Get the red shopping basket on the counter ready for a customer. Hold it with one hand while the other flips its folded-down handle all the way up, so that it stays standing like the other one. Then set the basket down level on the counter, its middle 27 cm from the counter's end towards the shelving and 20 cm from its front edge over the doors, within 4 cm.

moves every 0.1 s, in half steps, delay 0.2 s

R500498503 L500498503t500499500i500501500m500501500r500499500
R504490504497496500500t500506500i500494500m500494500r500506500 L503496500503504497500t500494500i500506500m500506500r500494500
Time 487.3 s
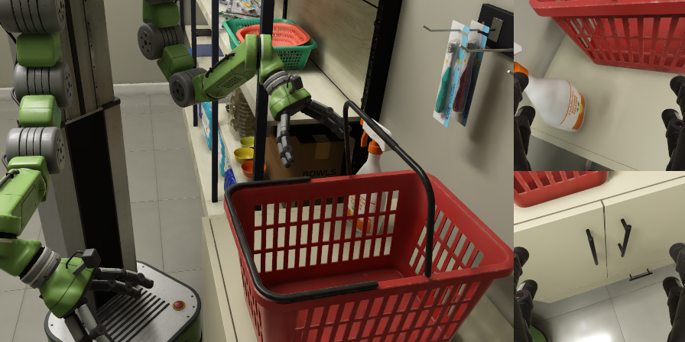C531 R454656391575566498493505400126t518426647i518574647m482574647r482426647e395621468 L538622488553562442417527452126t518574647i518426647m482426647r482574647e461625572

R511476509492488503500t500512500i500489500m500489500r500511500 L509494494507510496500t500488500i500512500m500512500r500488500
R521462513487478504500t500511500i500489500m500489500r500511500 L514490489511518492500t500489500i500512500m500512500r500488500
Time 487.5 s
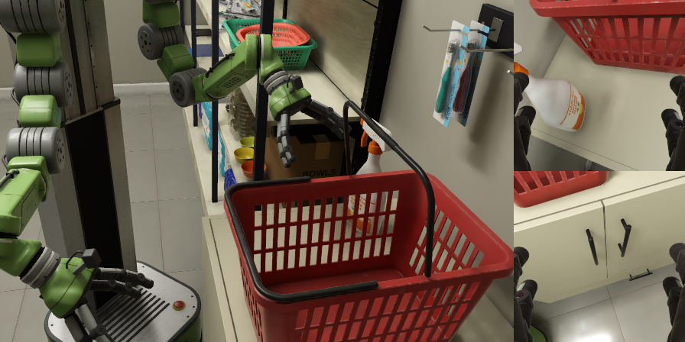C531 R455656391575566498494505400126t518428647i518572647m482572647r482428647e395621468 L539622488553562442416528453126t518572647i518428647m482428647r482572647e461625572

R528454514483470506500t500509499i500490499m500490499r500510499 L520486483516524490500t500491500i500511500m500511500r500489500
R531450514482466507500t500506500i500489500m500489500r500511500 L523486483518526487500t500494500i500511500m500511500r500489500
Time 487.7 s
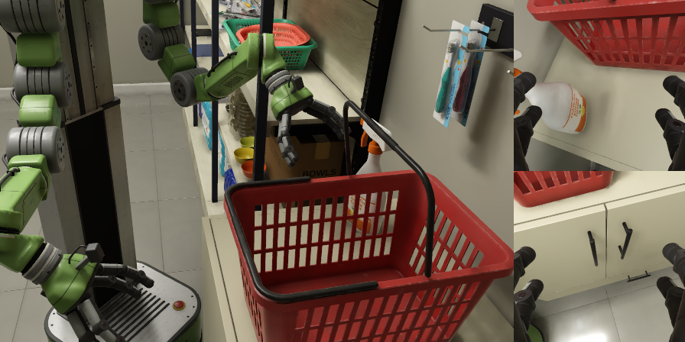C531 R456652392574567501501500400111t518437647i518563647m482563647r482437647e396620467 L540621486552563442415532459110t518563647i518437647m482437647r482563647e463624570

R531448514480466508500t500505500i500489500m500489500r500511500 L523484483518526487500t500495500i500511500m500511500r500489500
R530450516480466508500t500505500i500488500m500488500r500512500 L520486483518528487500t500495500i500511500m500511500r500489500
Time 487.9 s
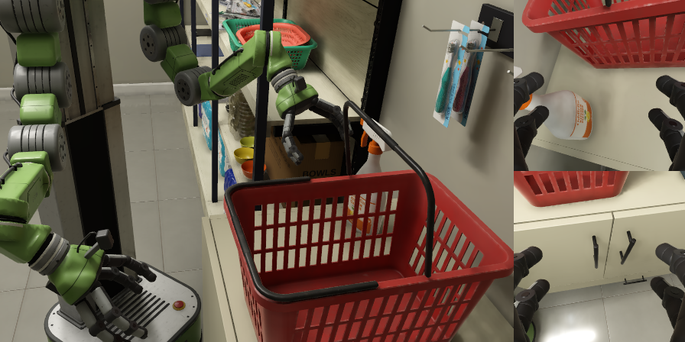C531 R460647393572569505513494401100t518441647i518557647m482557647r482443647e398617465 L542620484549564441413538470099t518559647i518443647m482443647r482557647e467621568

R528452517482466507500t500507500i500489500m500489500r500511500 L518484485518528487500t500493500i500511500m500511500r500489500
R527452516482466507500t500508500i500489500m500489500r500511500 L518484485518528487500t500492500i500511500m500511500r500489500
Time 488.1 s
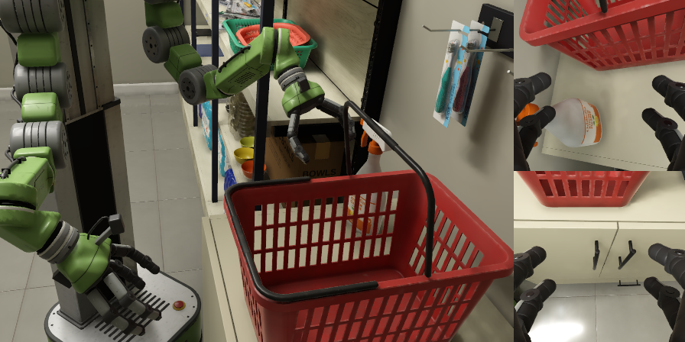C531 R463643394569572508525487404090t518444647i518550647m482550647r482450647e400614463 L544619482546566441412544481089t518555647i518450647m482450647r482550647e470619565

R528454514480466506500t500508500i500495500m500495500r500505500 L518484485518526487500t500491500i500510500m500510500r500490500
R528456514480466506500t500509500i500495500m500495500r500505500 L518486485518526487500t500491500i500505500m500505500r500495500
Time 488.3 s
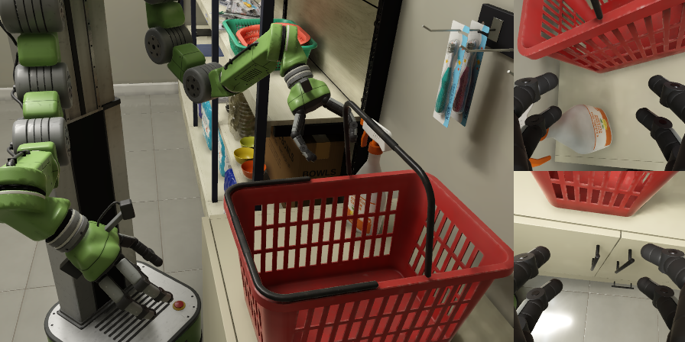C531 R466638396566574511537482409079t518449647i518544647m482544647r482456647e403611461 L546617480543568441413549493078t518550647i518457647m482457647r482543647e473616562

R528456514482466507500t500509500i500495500m500495500r500505500 L518486485518528487500t500491500i500503500m500503500r500497500
R528456514480468508500t500504500i500499500m500499500r500501500 L520486483518528487500t500501500
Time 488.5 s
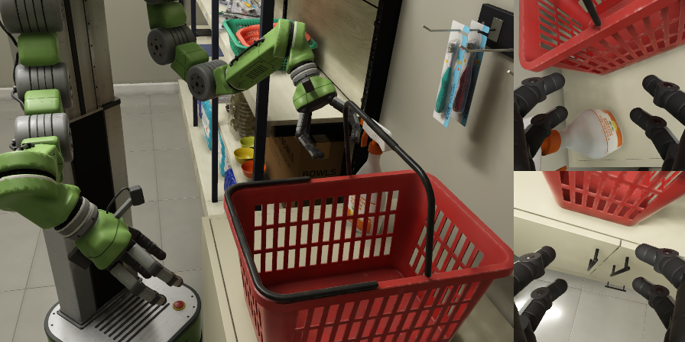C531 R469633397562577514550475417068t518456647i518540647m482540647r482460647e405608459 L549616477540571442416554508066t518543647i518462647m482462647r482538647e476613560

R527456516480468508500t500508499i500482497m500482497r500518497 L518486485518526487500t500492499i500517497m500517497r500483497
R528458517482466507500t500502500i500499500m500499500r500502500 L518486485518526487500t500497500i500501500m500501500r500499500
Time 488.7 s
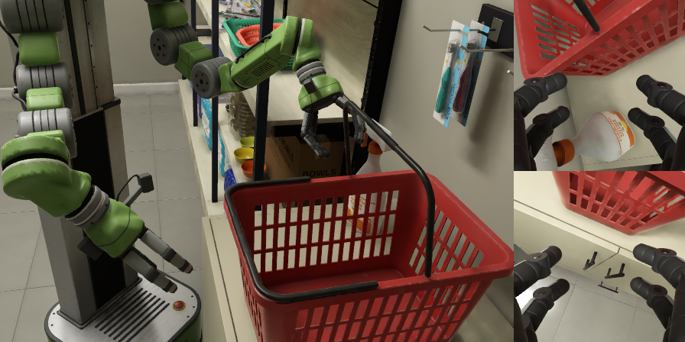C531 R471629398559579516558472423063t518459647i518539647m482539647r482461647e408604457 L550615476538573443419556517063t518541647i518462647m482462647r482538647e479610557

R527460516482466507500t500508499i500490499m500490499r500510499 L518488485518528487500t500496500
R527462516480466506500t500500501i500507501m500507501r500493501 L518486485518528487500
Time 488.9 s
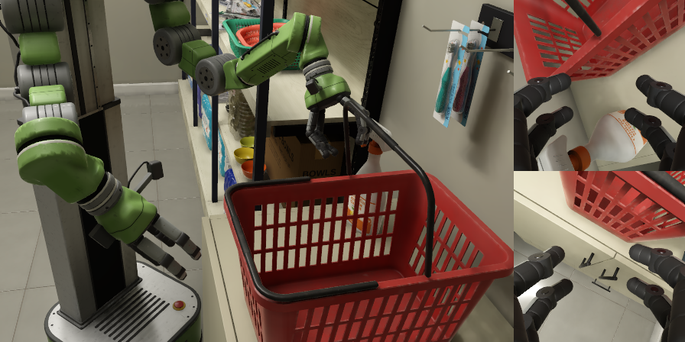C531 R474625400555582517567469433052t518463646i518530646m482530646r482470646e411601456 L552614474536575444423558528051t518538647i518471646m482471646r482529646e482607555

R527462516480468506500t500499500 L517488483518526487500
R527462516482468507500 L517488483518526487500
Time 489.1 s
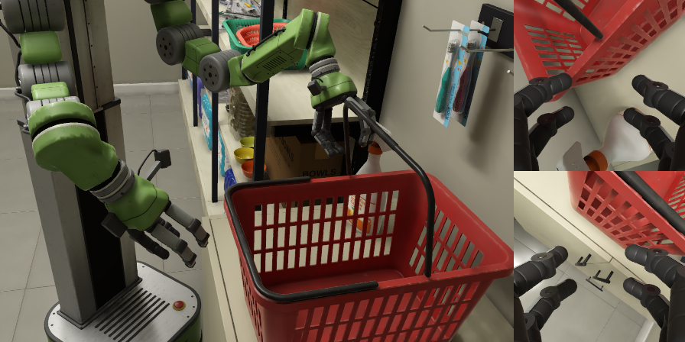C531 R478621401550585517577465447052t518465647i518532646m482532646r482468646e414598455 L555613472533578447431559542057t518538647i518464647m482464647r482536647e485603552

R528464517480466508500t500499500 L517490483518528487500
R528464517479466507500 L518490485518528487500
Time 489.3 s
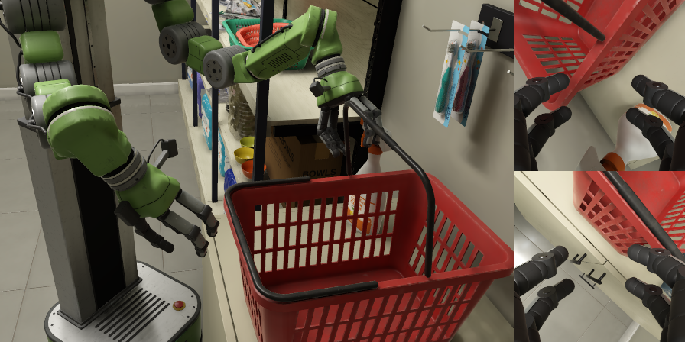C531 R480618402547587517582465455057t518463647i518536647m482536647r482464647e417594454 L556612470532579448436559550058t518538647i518464647m482464647r482536647e487600549

R528468517479466507500 L518490485517526486500
R528470517482466507500e531460503 L518490485517526486500e513480485
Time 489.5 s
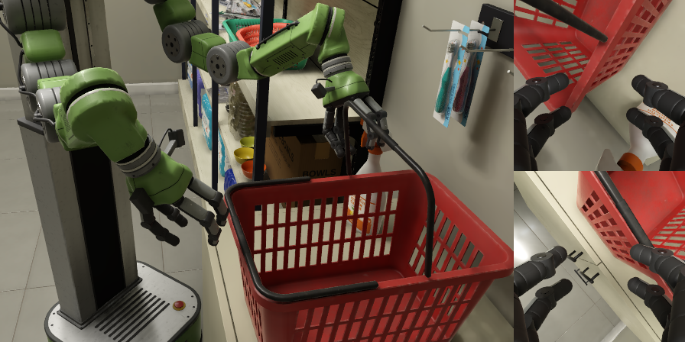C531 R483615403542589516588464469058t518463647i518537647m482537647r482463647e420591454 L558611468531581451444557560058t518538647i518464647m482464647r482536647e490596547

R528472517482468507500e530456504 L518492485520528486500e521464470
R528474517482468507500e518476504 L520494483520528486500e520454472
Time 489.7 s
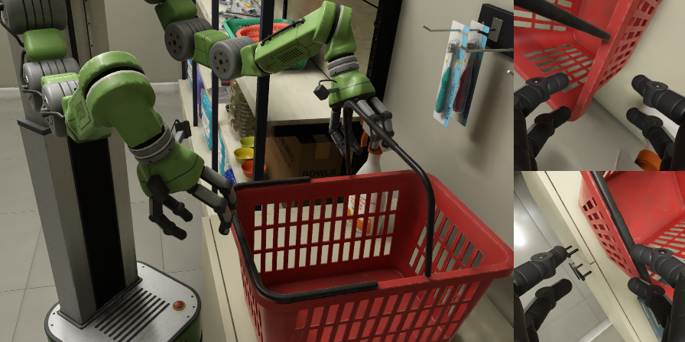C531 R486612405538591515592465482058t518463647i518537647m482537647r482463647e424587455 L560611466530583453453556568058t518538647i518464647m482464647r482536647e491593544

R530476519479466507500e528464511 L518494482518526487500e510470484
R527484519482468507500 L516498485517524489500
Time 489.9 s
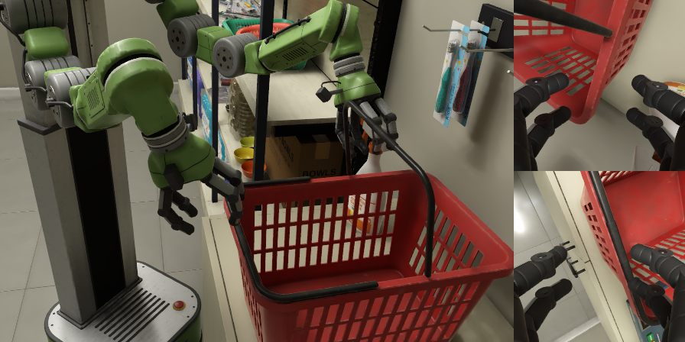C531 R489610406535593513594466495058t518463647i518537647m482537647r482463647e426584455 L563610464530585456464553577058t518538647i518464647m482463647r482536647e494588542

R525488517483472506500 L516496485516522490500
R520496514486478506500e523492509 L513500487513518490500e510472487
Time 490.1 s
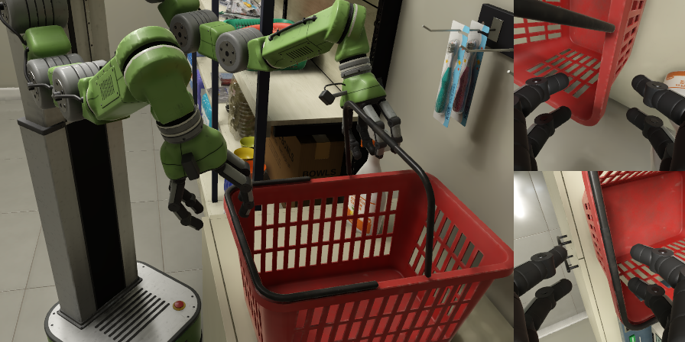C531 R492608407531595511594468509058t518463647i518537647m482537647r482463647e429580457 L564610462529586459473549583058t518538647i518464647m482464647r482537647e495585539

R515496513489484503500 L511502492510514493500
R510498510493490501500 L506500497506510494500
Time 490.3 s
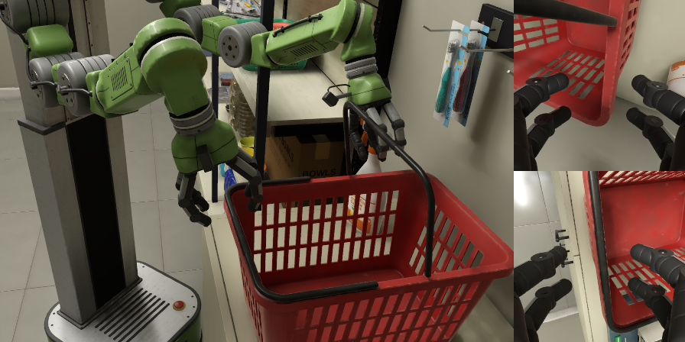C531 R494608409528596508594471518058t518463647i518537647m482537647r482463647e431579458 L566610460529587461480545587058t518538647i518464647m482463647r482537647e496582537

L501496501
Le501484501
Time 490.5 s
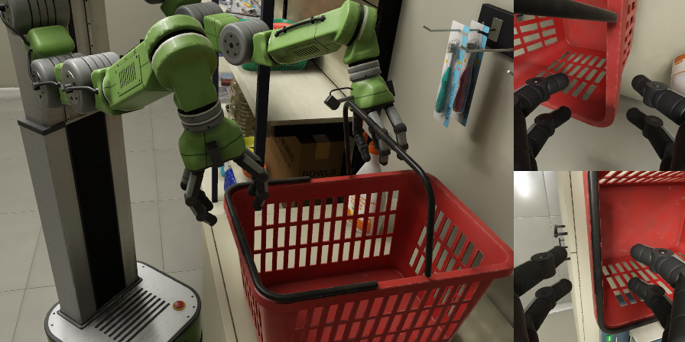C531 R495608409527596507593472523058t518463647i518537647m482537647r482463647e432579459 L567610459529588462484543589058t518538647i518463647m482463647r482537647e497579536

hold
hold
